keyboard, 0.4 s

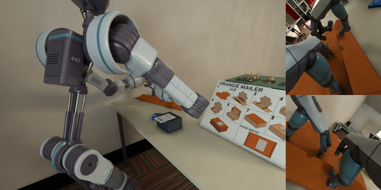R 170 431 1254, 20 96 20, 71 -28 65, 33, tips 23 22 137, 23 96 141, 8 54 93. L 116 460 1365, 3 100 1, -79 2 61, 113, tips 21 8 153, 30 -124 154, 6 -126 154. Base. Camera 481, -3 29 96, 100 9 0

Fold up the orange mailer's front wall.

R> a7 r47 s10 x2 L> x14 thumb -1 2 -1 middle 0 1 -1
